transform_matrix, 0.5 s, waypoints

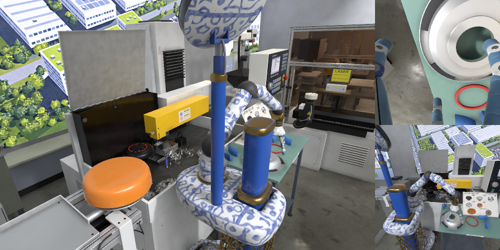R -90 -504 253, -9 6 -99, 74 -67 -11, 142, tips 0 -82 147, 71 41 147, -71 41 147. Base. Camera -473 820 947, 59 -71 -38, -78 -63 -4
matrix: 0.669 0.737 -0.095 -0.090 0.743 -0.667 0.059 -0.504 -0.019 -0.110 -0.994 0.253; gripper: 0.142; thumb: 0.000 -0.082 0.147; index: 0.071 0.041 0.147; middle: -0.071 0.041 0.147
base: 0.000 0.000 0.000

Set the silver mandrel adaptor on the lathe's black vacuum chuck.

matrix: 0.769 0.635 0.077 -0.096 0.636 -0.771 0.012 -0.516 0.067 0.040 -0.997 0.252
